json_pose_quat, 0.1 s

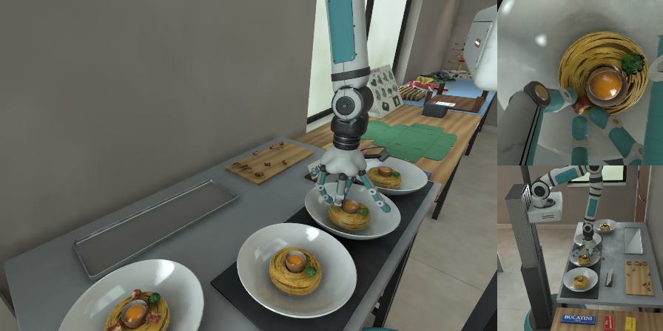R 333 -37 57, 0 0 -100, 31 95 0, 22, tips 0 -19 147, 109 -36 132, 11 15 147, -11 15 147, -112 -36 130. Base. Camera 201 557 456, 51 -73 -46, -83 -56 -3
{"arm": {"position": [0.333, -0.037, 0.057], "rotation": [0.001, -0.157, -0.988, 0.000], "gripper": 0.022, "thumb": [0.000, -0.019, 0.147], "index": [0.109, -0.036, 0.132], "middle": [0.011, 0.015, 0.147], "ring": [-0.011, 0.015, 0.147], "little": [-0.112, -0.036, 0.130]}, "base": [0.000, 0.000, 0.000]}

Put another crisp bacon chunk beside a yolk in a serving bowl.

{"arm": {"position": [0.333, -0.037, 0.059], "thumb": [0.000, -0.018, 0.147], "index": [0.113, -0.036, 0.129], "middle": [0.010, 0.015, 0.147], "ring": [-0.011, 0.016, 0.147]}}
